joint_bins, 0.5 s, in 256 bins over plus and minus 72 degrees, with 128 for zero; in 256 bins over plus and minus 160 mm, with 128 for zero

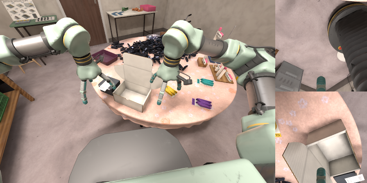R joints 93 42 -76 120 -126 129 123, 414 -181 221, 0 0 -100, 0 100 0, 142, tips 0 -82 147, 71 41 147, -71 41 147. L joints 101 34 -88 108 -118 117 -55, 459 140 226, 0 0 -100, 0 -100 0, 142, tips 0 82 147, 71 -41 147, -71 -41 147. Torso joints 266. Base. Head -8 48. Camera 104 -10 579, 66 -9 -75, -14 -99 0

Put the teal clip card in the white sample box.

128 128 128 127 128 128 128 255 128 128 128 128 128 128 128 128 128 128 128 128 127 128 128 127 255 128 128 128 128 128 128 128 128 128 128 97 17 153 128 128
